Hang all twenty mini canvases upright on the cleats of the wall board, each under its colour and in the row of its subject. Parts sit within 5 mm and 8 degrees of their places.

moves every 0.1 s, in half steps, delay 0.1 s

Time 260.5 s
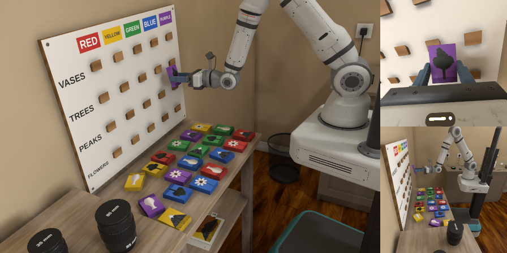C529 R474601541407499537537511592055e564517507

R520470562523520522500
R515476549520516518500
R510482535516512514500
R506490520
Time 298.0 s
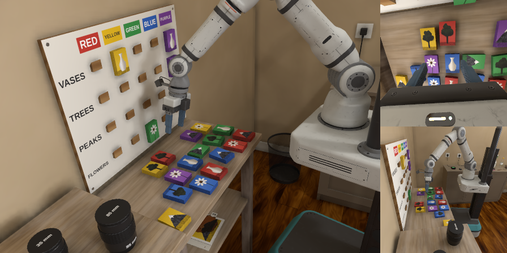C529 R474636485485598491549515586072e556521488

R493574429493498462500
R493574433497498463500
R494564445498498471500
R496548461499500478500
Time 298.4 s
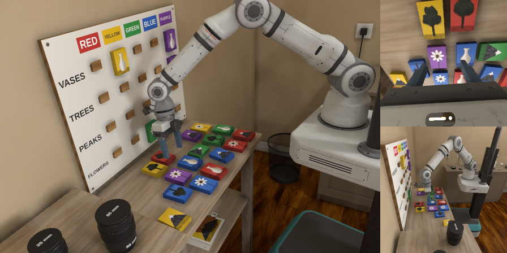C529 R472652470513598487550505586072e540539482

R498526479499500488500
hold
R502498501500500500500
hold
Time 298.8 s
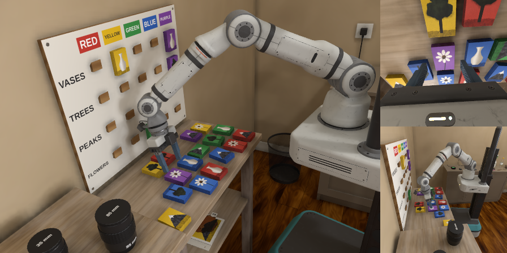C529 R472658465523596487550500587072e535549479

hold
R500530500
R500558500
R498562499
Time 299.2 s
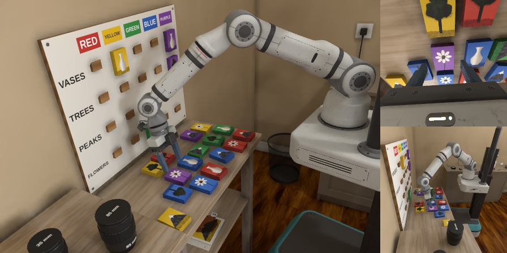C529 R472660465523596487550500587072e534550479

R500542500500502500482
R502522501
R500510500
R500504500
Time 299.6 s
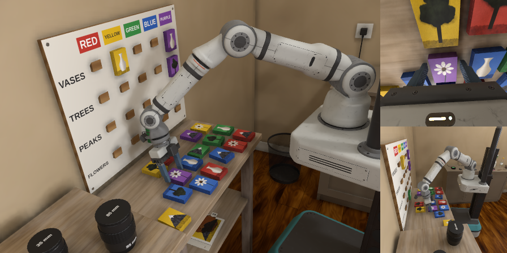C529 R472670465523596487551500586066e531556479

hold
hold
hold
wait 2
R500470500
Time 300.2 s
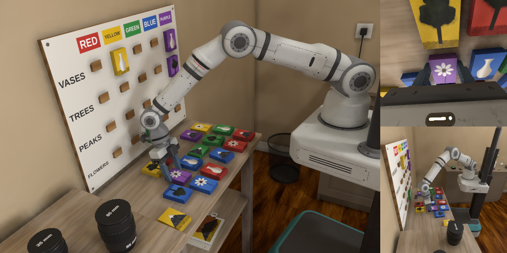C529 R472670465523596487551500586055e531556479

R501442503501500503500
R501436522501500516500
R503452546502500529500
R504466563503502537500
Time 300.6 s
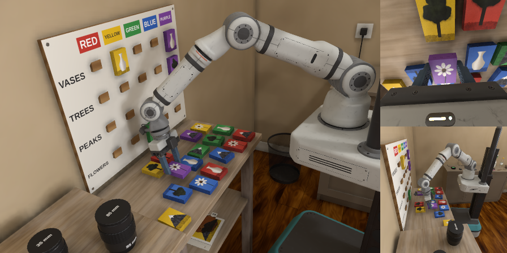C529 R472662466519597487551501586055e535548480

R505474571505504537500
R506480573508504536500
R507484576509502537500
R507484576512502536500
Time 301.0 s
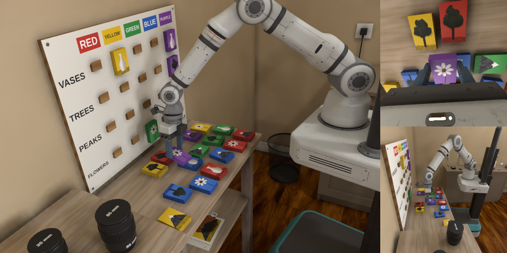C529 R473656481491599491551512585055e545533486

R507484576513504534500
R506486578515504535500
R507488580517504536500
R506488578517504534500
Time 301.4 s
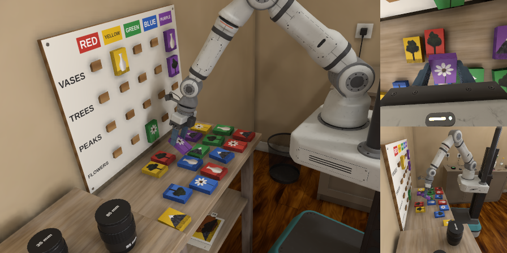C529 R475653498466594500549518586055e552525492

R506486578518502532500
R509486581521504531500
R510486584521506531500
R507486580523506530500
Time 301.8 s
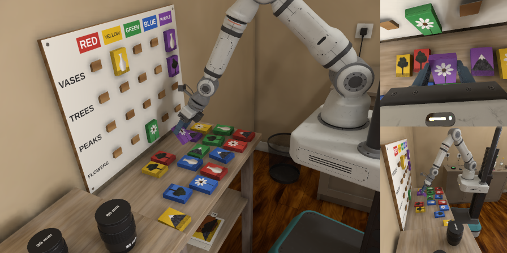C529 R476650514444582513546518587055e556522498

R508488578523504530500
R508488578524506529500
R509488577524506529500
R507486576527506528500
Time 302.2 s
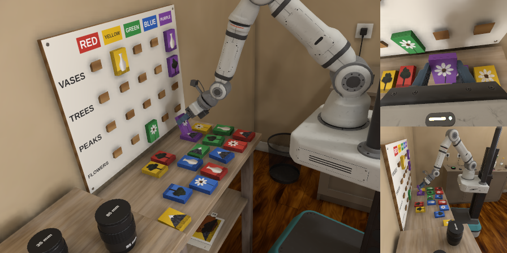C529 R478648531429564528546513588055e555525505

R506486573527506528500
R506486573527508528500
R504488568526508525500
R499490555523506522500
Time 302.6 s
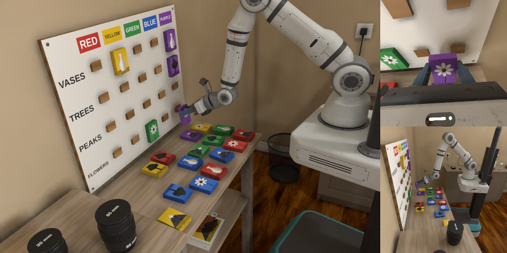C529 R479645548419542542548506587055e552531514

R495492540517504516500
R495496520509502509500
R499498506
hold
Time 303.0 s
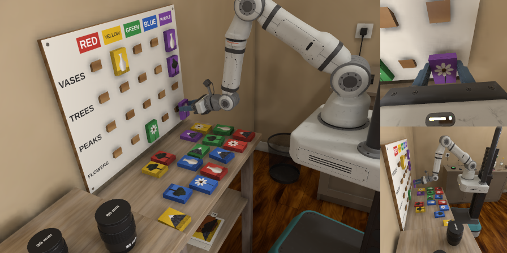C529 R479644556417527548550501586055e549538519

hold
R485500509499500502500
R470500517501500503500
R468502518
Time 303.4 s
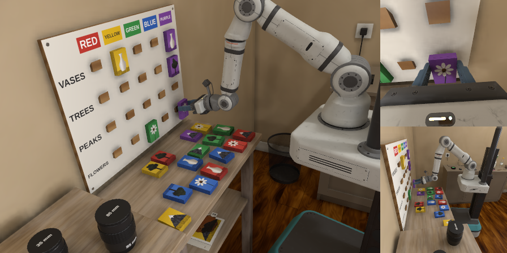C529 R477644558417526549551501586055e548538519

R476504513
R488514508
R494524504
R497518501
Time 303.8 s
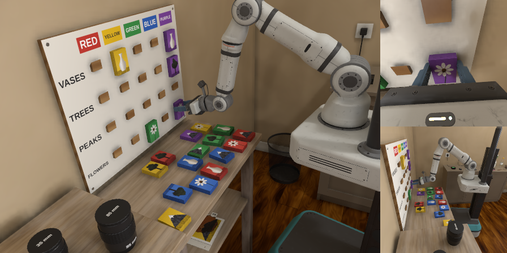C529 R472646560417526549551500586055e547541521

hold
R501500498
hold
R501500498500500500517
hold
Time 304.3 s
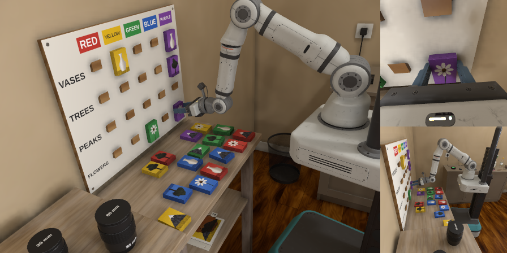C529 R472648560417525549551500586055e545544521

hold
hold
hold
hold
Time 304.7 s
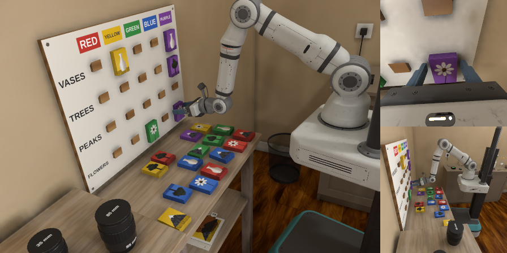C529 R472648560417525549551500586072e545544521

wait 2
R523492488
R541488477506498496500
R533490480537488477500
R512496488565480459500
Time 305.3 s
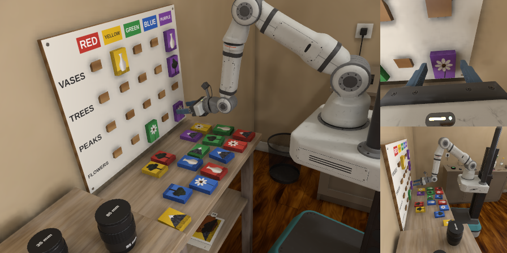C529 R477646558417525549550498586072e547541520

R507500479554478459500
R514500460527480464500
R513500447515480467500
R507504442512480468500
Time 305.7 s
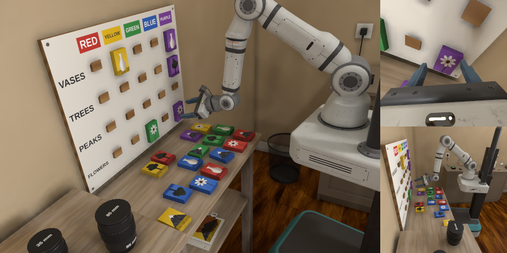C529 R480646551417534545527455585072e549537518

R502506442511480470500
R502504444511478470500
R500504443512476473500
R500506443512476473500
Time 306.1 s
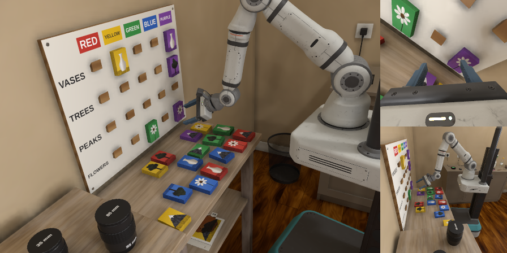C529 R480647540420547537506445583072e552530511

R500506443514474474500
R497504444513472475500
R497504444513472475500
R497506444513472477500
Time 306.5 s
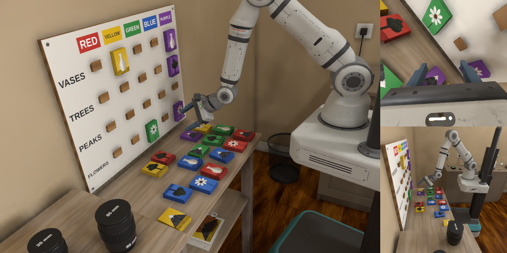C529 R480648527425561526475438574072e554525505

R499506445513472477500
R498504446513472477500
R496504446514470480500
R497506444514470480500
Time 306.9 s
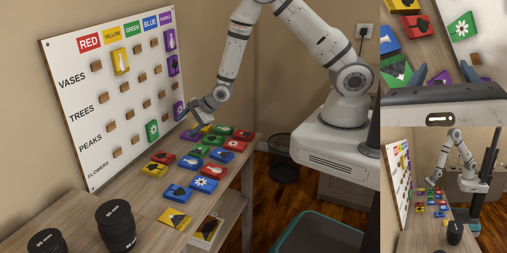C529 R480649515431571517450438560072e556522499

R498506446514470480500
R498504446513470482500
R496504446513468482500
R496506446511468481500
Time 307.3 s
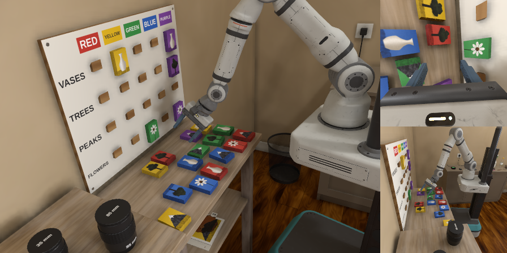C529 R479650503439579509430441541072e556521494

R497504448511468481500
R497504448512468483500
R497504448512466483500
R498506446512466483500
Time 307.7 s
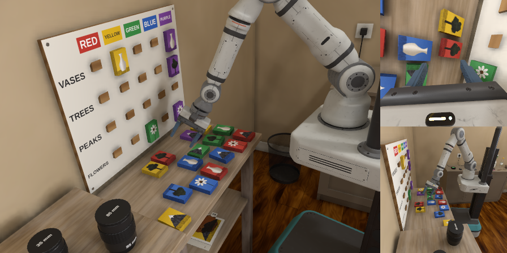C529 R478651493447585504417448520072e556521489

R497506448511468485500
R498506446511468485500
R495504447511466485500
R495504447509466484500
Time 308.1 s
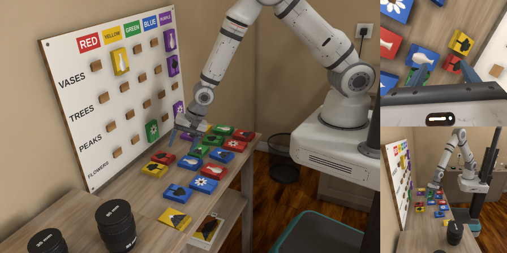C529 R478653481459591499409459491072e555522484

R497506448509466484500
R499506449509464484500
R497504448508464486500
R496504450508466486500
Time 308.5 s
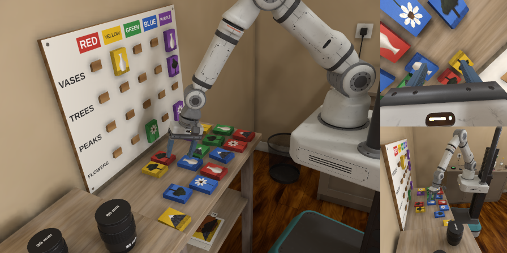C529 R477654470470595496411471465072e552524479

R496506450508466486500
R496506450508466486500
R496506450508464486500
R496506450507464485500
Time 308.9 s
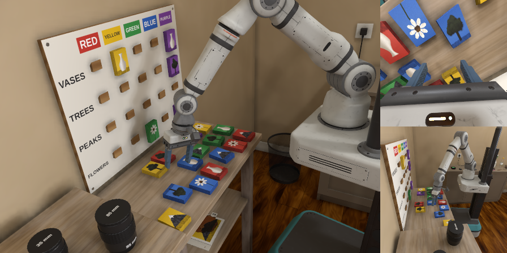C529 R476655459481598496421483441072e550528473

R496506452506464487500
R498508451506464487500
R496508450506466487500
R496510452507466485500
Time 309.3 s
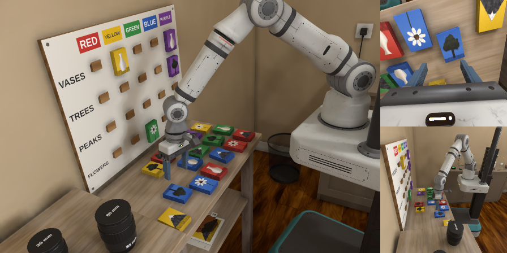C529 R476657448492600497438493422072e546533467

R497512463506472487500
R499512473504478491500
R500506487
hold
